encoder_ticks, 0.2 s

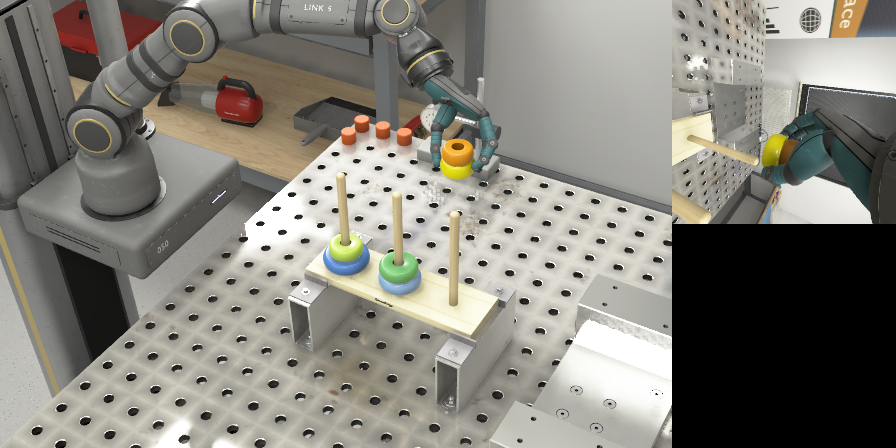R joints -21 40 -8 49 -39 53 -2, 676 61 334, 20 -68 -71, 96 28 0, 41, tips 13 12 105, 18 66 106, 3 65 105. Torso joints 586. Base. Camera 1154 -917 1114, -45 63 -63, 84 53 -6
1808,2503,1959,2606,1608,2653,2025,41,13,12,105,18,66,106,3,65,105,586,0,0,2048

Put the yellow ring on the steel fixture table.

1712,2481,1932,2694,1556,2660,2139,26,14,22,104,17,59,105,4,62,105,586,0,0,2048
